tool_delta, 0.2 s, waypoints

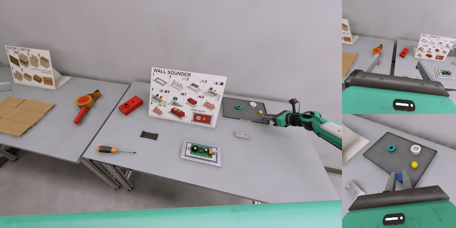R 557 624 527, -38 64 67, 86 -1 50, 19. L -471 211 291, 21 50 84, 97 2 -26, 110. Base. Head -2 49. Camera 685, 0 75 66, 100 0 0

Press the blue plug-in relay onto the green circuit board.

R508446498509500494481 L500500500 B500500500 E500500
